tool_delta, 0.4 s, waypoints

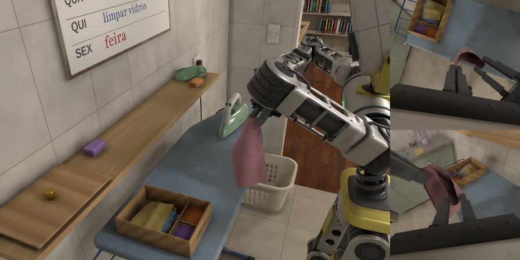R 186 530 952, -61 46 -64, -72 0 69, 24. L 195 482 885, -46 89 -7, 25 20 95, 2. Base. Camera 1653, -1 50 87, 100 2 0

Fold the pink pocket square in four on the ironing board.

R500500500501500500490 L500501500500500500501
